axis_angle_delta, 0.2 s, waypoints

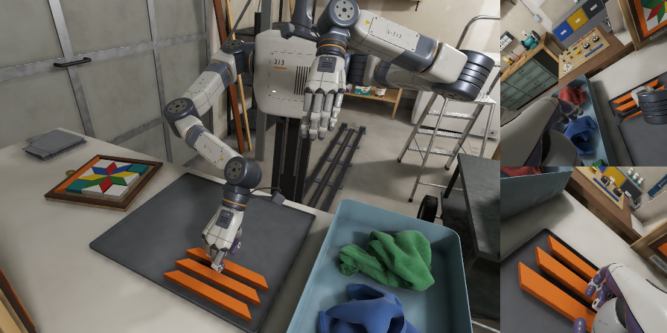R 675 -30 30, 0 0 -100, 98 -18 0, 19, tips 17 23 106, 17 71 108, 6 44 74, -10 40 66, -22 39 60. L 525 113 360, 0 0 -100, -100 0 0, 96, tips 15 12 123, 21 -106 124, 4 -106 125, -13 -107 122, -28 -104 102. Base. Camera 1144 156 608, -82 -24 -52, -29 96 3

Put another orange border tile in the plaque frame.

right position: -0.1 -0.1 -0.8; rotation: 0.68 -0.20 -0.70 0.1; gripper: 1.9; thumb: 0.0 0.0 0.0; index: 0.0 0.0 0.0; middle: 0.0 -0.1 0.0; ring: 0.0 0.0 0.0; little: 0.0 0.0 0.0
left position: 0.0 0.0 0.0
base: 0.0 0.0 0.0
